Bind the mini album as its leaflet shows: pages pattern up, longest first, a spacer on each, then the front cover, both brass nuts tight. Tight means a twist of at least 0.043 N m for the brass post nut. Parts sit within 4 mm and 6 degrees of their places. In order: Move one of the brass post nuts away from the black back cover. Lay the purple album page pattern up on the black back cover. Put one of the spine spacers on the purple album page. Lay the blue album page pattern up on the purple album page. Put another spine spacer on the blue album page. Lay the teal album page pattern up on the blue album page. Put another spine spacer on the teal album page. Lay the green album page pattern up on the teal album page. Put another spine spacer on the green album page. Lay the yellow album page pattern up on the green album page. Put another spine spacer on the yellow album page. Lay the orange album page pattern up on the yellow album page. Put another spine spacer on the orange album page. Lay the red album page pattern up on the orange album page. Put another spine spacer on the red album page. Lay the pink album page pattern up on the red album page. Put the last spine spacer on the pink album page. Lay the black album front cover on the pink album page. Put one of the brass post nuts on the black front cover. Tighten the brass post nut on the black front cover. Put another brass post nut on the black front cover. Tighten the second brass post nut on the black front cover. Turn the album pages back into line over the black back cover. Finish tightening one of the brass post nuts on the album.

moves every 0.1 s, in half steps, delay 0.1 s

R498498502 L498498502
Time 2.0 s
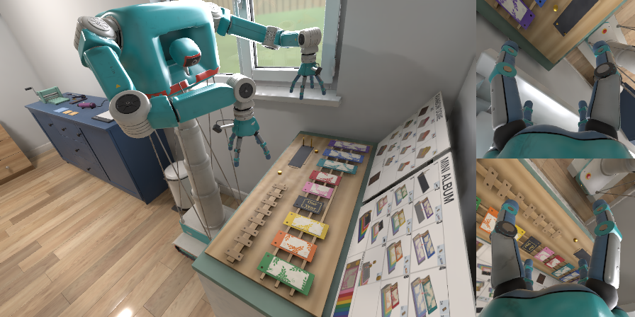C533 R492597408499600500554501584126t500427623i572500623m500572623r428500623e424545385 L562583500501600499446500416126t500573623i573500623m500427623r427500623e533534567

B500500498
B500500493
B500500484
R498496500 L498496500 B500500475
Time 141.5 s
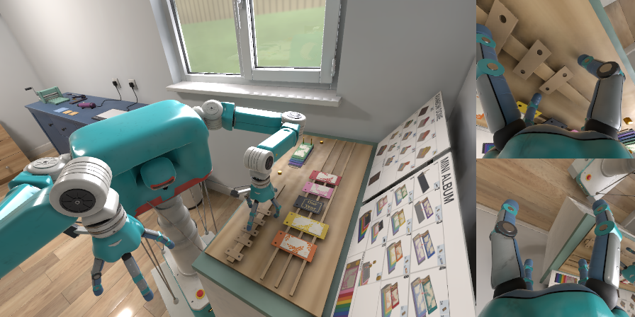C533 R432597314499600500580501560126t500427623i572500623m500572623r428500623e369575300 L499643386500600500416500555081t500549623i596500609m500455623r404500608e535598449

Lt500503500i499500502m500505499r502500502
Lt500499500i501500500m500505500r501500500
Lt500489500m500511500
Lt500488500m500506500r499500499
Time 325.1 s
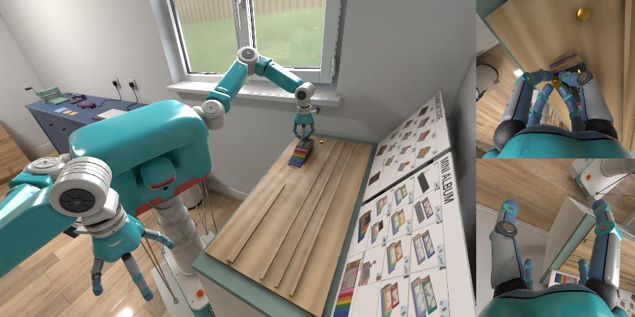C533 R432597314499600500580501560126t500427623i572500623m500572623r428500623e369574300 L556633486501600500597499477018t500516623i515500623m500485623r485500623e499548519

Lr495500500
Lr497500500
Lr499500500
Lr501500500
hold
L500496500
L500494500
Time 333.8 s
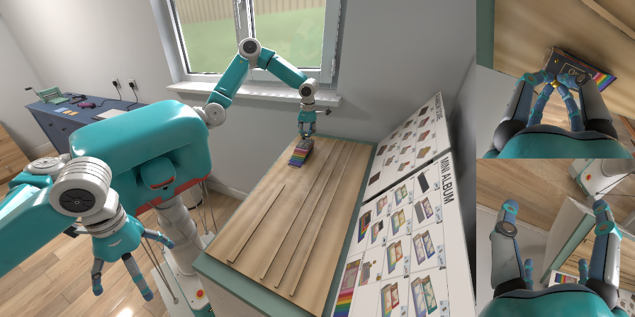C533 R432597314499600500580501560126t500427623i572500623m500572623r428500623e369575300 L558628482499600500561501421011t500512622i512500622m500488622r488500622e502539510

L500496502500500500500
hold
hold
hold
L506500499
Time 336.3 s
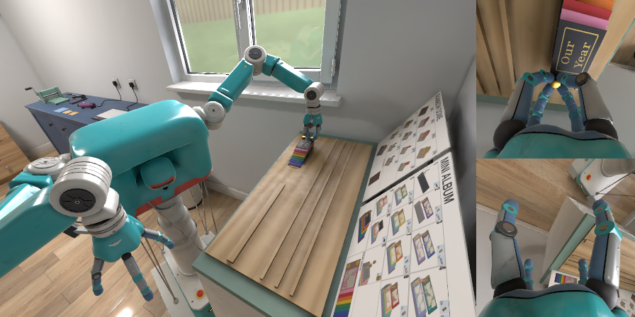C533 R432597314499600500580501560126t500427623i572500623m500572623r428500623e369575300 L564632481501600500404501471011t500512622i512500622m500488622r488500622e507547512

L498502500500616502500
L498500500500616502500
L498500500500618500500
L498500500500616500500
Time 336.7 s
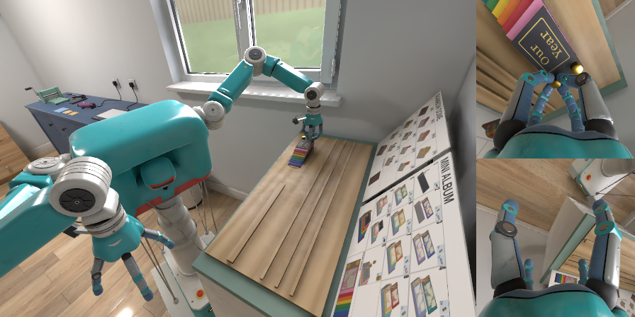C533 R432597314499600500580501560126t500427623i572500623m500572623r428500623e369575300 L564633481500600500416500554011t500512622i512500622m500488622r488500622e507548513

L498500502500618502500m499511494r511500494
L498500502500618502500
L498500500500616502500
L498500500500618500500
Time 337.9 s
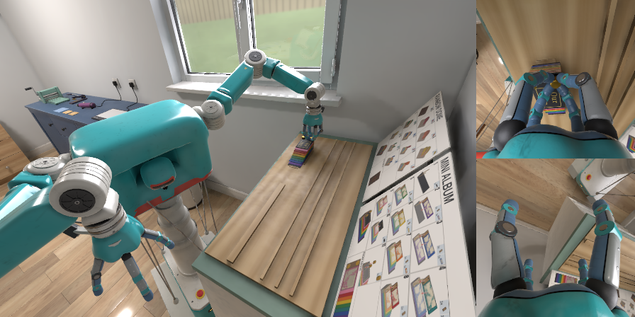C533 R432597314499600500580501560126t500427623i572500623m500572623r428500623e368574300 L564633480500600500600500497010t500512622i512500622m500488622r488500621e507551515

L498500502500526500500
hold
Lt500489494i487500493m499514492r514500492
Lt500492496i490500495m499511495r511500495
Lt500497498i496500498m500504498r504500498
Lt500501500i501500500m500499500r499500500
Lt500502500i502500500m500498500r498500500
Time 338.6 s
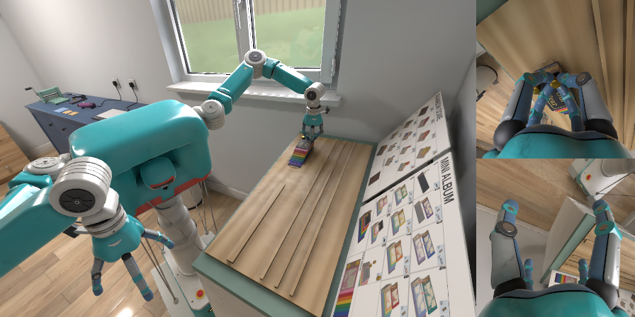C533 R432597314499600500580501560126t500427623i572500623m500572623r428500623e368574300 L564633480500600500597500476011t500513622i513500622m500488622r488500622e507551515

Lt500502500i503500500m500497500r497500500
Li502500500r498500500
Lr499500500
hold
hold
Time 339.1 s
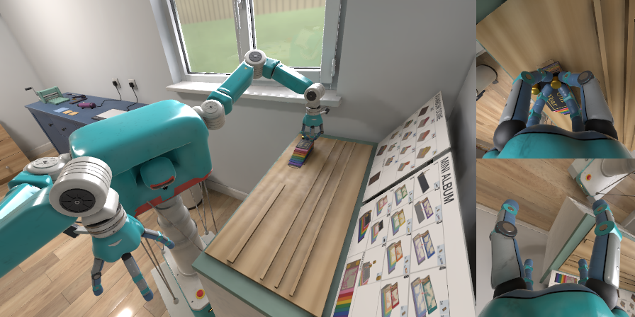C533 R432597314499600500580501560126t500427623i572500623m500572623r428500623e369574300 L564633481500600500597500477017t500515622i516500622m500485622r485500622e507551515

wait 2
L500494500
L500494500500492500500
L498494502500452500500m500499500
L498494502500410500500t500502500i501500500m500498500r498500500
L500492502500388498500t500502501i502500501r498500501
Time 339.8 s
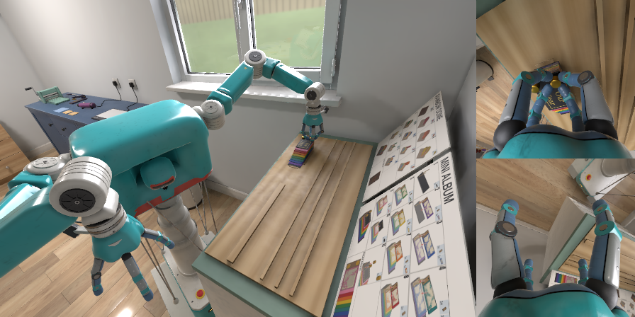C533 R432597314499600500580501560126t500427623i572500623m500572623r428500623e368574300 L564633481500600500600500491017t500515622i516500622m500485622r485500622e507551515

L500492500500384498500e498500500
L500496500500382500500m500499501e500502500
L500498500500384500500t500501500r499500500
L500498500500384498500i501500500r499500500
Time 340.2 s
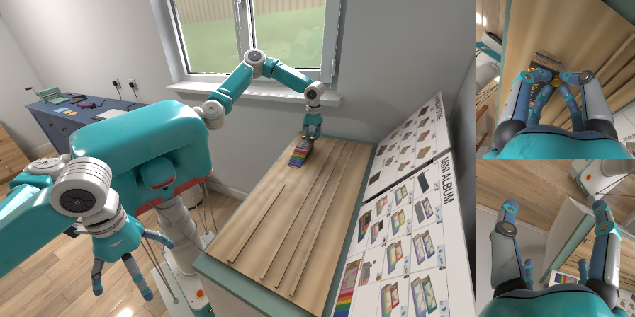C533 R432597314499600500580501560126t500427623i572500623m500572623r428500623e369575300 L564632481500600500572500569021t500517623i517500623m500483623r483500623e506550514

L498498500500384498500
L498496502500384500500
L500496502500386500500
L500498502500384500500
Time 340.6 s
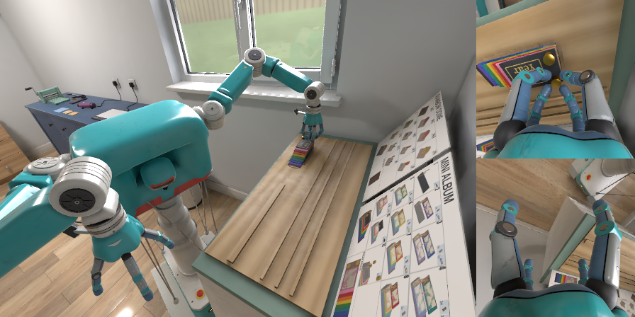C533 R432597314499600500580501560126t500427623i572500623m500572623r428500623e369575300 L564632480500600500495500600022t500518623i518500623m500482623r482500623e507549514

L500498500500384498500
L500498500500384498500
L498498502500384500500
L498496502500382500500e500500500
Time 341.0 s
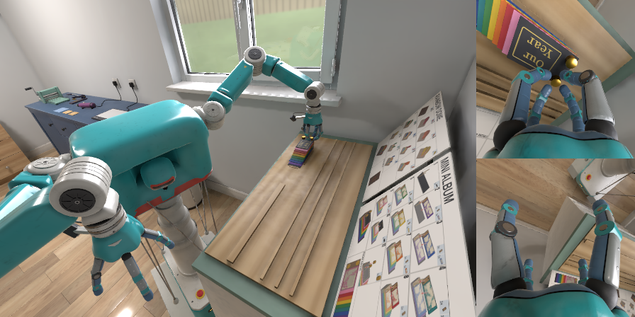C533 R432597314499600500580501560126t500427623i572500623m500572623r428500623e369575300 L564632480500600500421500562022t500518623i518500623m500482623r482500623e507547512

L500496502500384498500
L500498502500384498500
L500498502500384500500
L500498500500382500500
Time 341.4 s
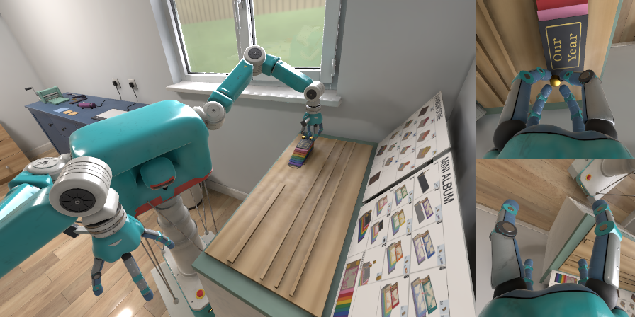C533 R432597314499600500580501560126t500427623i572500623m500572623r428500623e369575300 L564632481500600500402500481022t500518623i518500623m500482623r482500623e507547512

L500498500500384498500
L498498500500384498500
L498496502500384500500
L500498502500384500500
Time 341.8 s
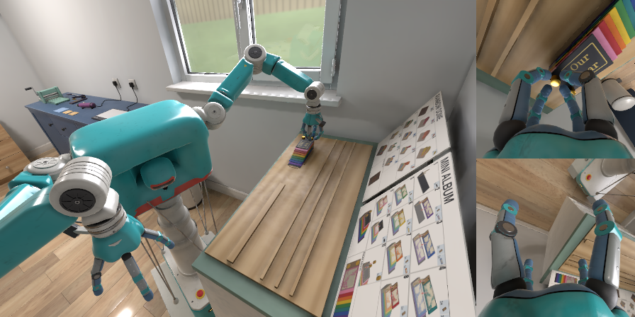C533 R432597314499600500580501560126t500427623i572500623m500572623r428500623e369575300 L564632480500600500451500413022t500518623i518500623m500482623r482500623e507545511

L500502502500384498500
L500502500500384498500
L498502500500392498500e502500498
L500500502500432500500
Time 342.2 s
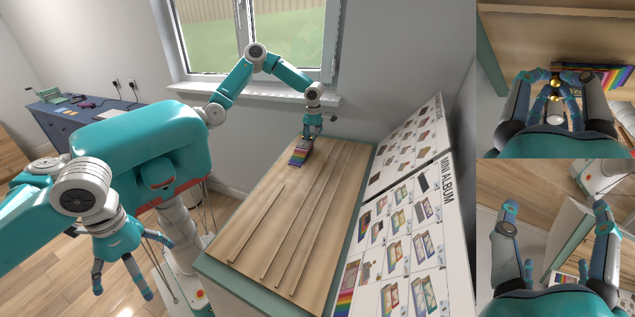C533 R432597314499600500580501560126t500427623i572500623m500572623r428500623e369575300 L564632480500600500534500406022t500518623i518500623m500482623r482500623e507544509

L500498500500474500500
hold
L498498502
Lt500496500i496500500m500505499r503500500
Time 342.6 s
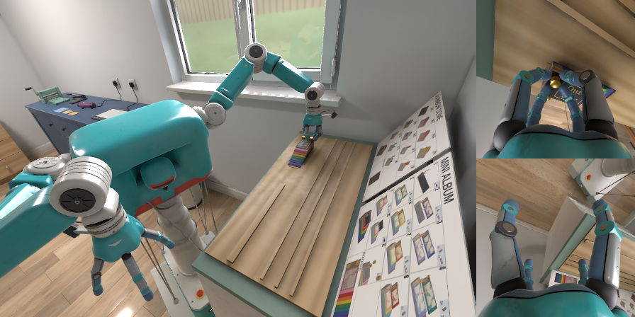C533 R432597314499600500580501560126t500427623i572500623m500572623r428500623e369575300 L564633480500600500562500421022t500518623i518500623m500482623r482500623e508544509

Lm500506499r504500500
Lt500495500i495500500m500505500
Lt500495500i495500500m500504500r504500500
Lt500501500i495500500m500505500r504500500
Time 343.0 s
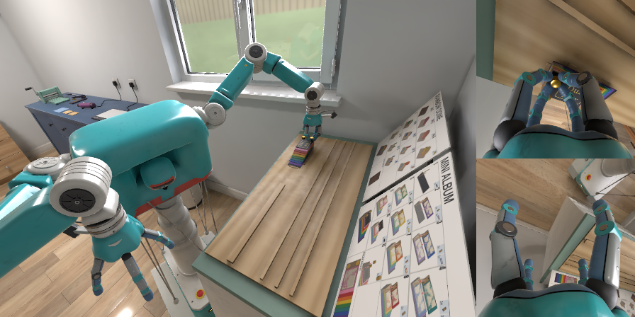C533 R432597314499600500580501560126t500427623i572500623m500572623r428500623e369575300 L564633481500600500561500421014t500514623i515500623m500487623r485500623e507544509

Lt500501500i500500499m500499500r504500501
Lt500496498i496500498m500503498r502500499
Lt500492497i491500496m500508496r507500496
Lt500490495i487500493m500513493r511500493
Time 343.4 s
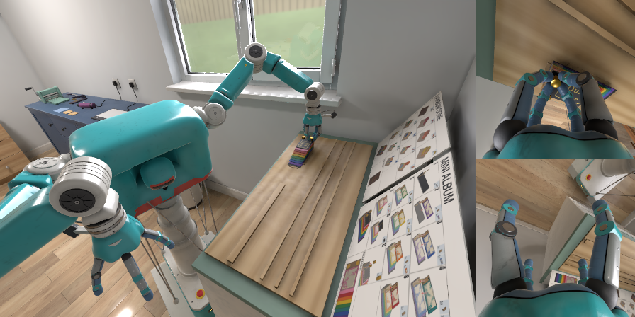C533 R432597314499600500580501560126t500427623i572500623m500572623r428500623e369575300 L564632481500600501561500421014t500515623i514500623m500487623r487500624e507544509

Lt500492497i489500495m500510495r509500495
L498498502t500493497i490500495r508500496
hold
L498498502500508500500
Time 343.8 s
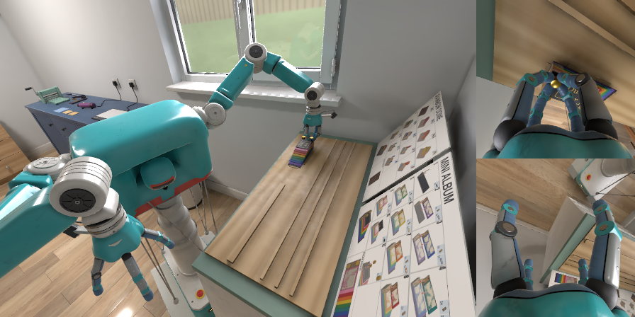C533 R432597314499600500580501560126t500427623i572500623m500572623r428500623e369575300 L564633481500600500561500421011t500513623i512500623m500489623r488500623e507544509

L498498502500548500500
L498498502500592502500
L498498502500612502500t500492496i488500494m500511495r509500495
L498498502500616502500t500491495i487500493m500512493r510499494
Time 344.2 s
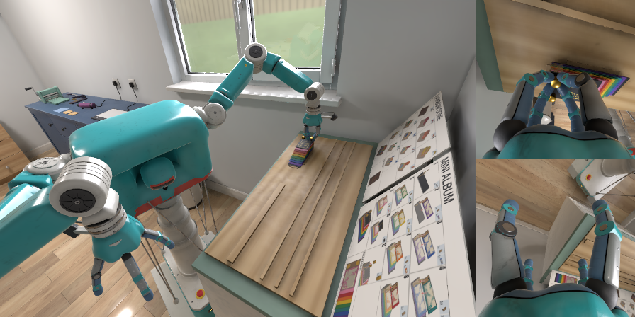C533 R432597314499600500580501560126t500427623i572500623m500572623r428500623e369574300 L564633481500600500531500405011t500513623i512500623m500489623r488500623e507544510

L498498502500616500500t500490495i486499493m500513493r511499494
L498500502498616502500i486499493r511499494
L498498502500616502500r511499494
L498498502500616502500r511499494
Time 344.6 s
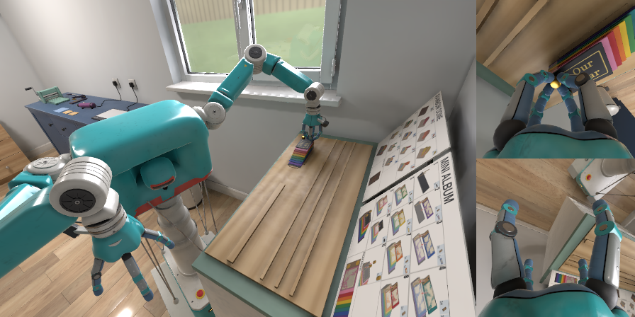C533 R432597314499600500580501560126t500427623i572500623m500572623r428500623e369575300 L564633481500600500448500414010t500512623i512500623m500489623r488500622e507546511

L498500502500616500500
L498500502500616500500
L498498502500616502500i486499492r510499494
L498498502500616502500i486499492r510499494
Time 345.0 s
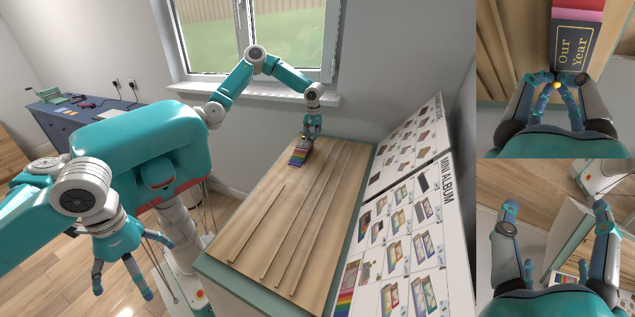C533 R432597314499600500580501560126t500427623i572500623m500572623r428500623e369575300 L564633481501600500401501483010t500512623i512500623m500489623r488500622e507547512

L498500502500614502500i486499492r511499494
L498500502500616500500i487499493r511499495
L498500502500616500500i487499493r511499495e499512508
L497498504500616502500i487498493r511498495
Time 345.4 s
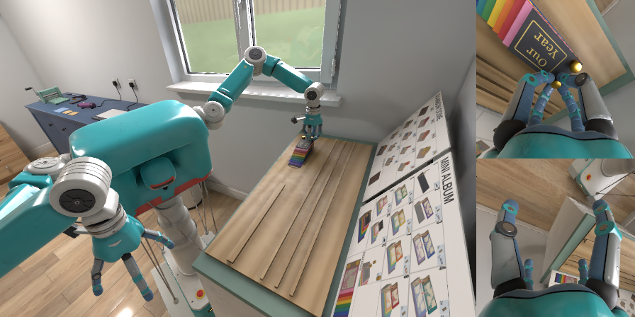C533 R432597314499600500580501560126t500427623i572500623m500572623r428500623e369575300 L564633480500600499423500564010t500512623i511500622m500489623r488500622e507548512

L497500504500616502500i487498493r511498494
L498500502500616500500i487498493m499513493r511498494
L498500502500616500500i487498493m499513493r511498494
L498500502500616500500i487498493m499513493r511498494
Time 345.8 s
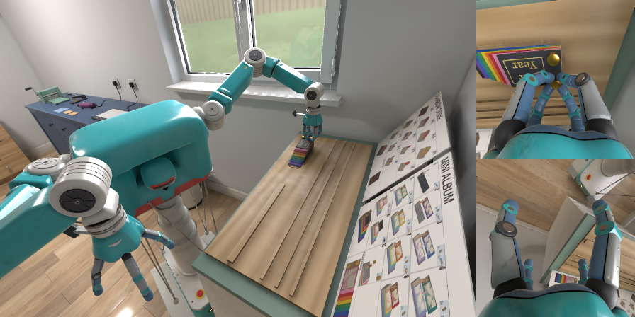C533 R432597314499600500580501560126t500427623i572500623m500572623r428500623e369575300 L564633481500600500499500600010t500512623i511500622m500489623r488500622e507549514

L498500502500616500500i488498493m499513493r511498494
L498498502500616502500i488498494m499513493r511498495
L498498502500616502500i488498494m499513493r511498495
L498500502500616500500i488498494m499513493r511498495
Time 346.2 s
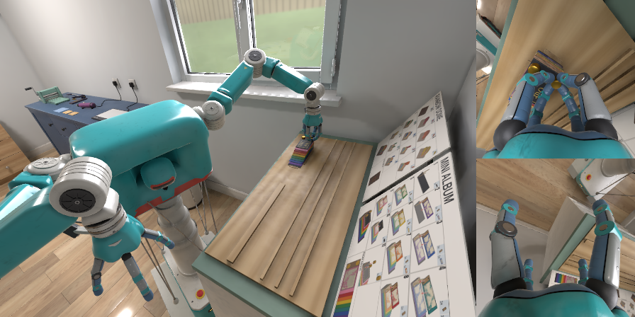C533 R432597314499600500580501560126t500427623i572500623m500572623r428500623e369575300 L564633481500600500575500566010t500512623i511500622m500489623r488500622e507550514

L498500502500616500500i487498493m499513493r511498494
L498498502500610502500i487498493m499513493r511498495
L498498502500570502500i487498493m499513493r511498495
L498500502500526500500i487498493m499513493r511498495
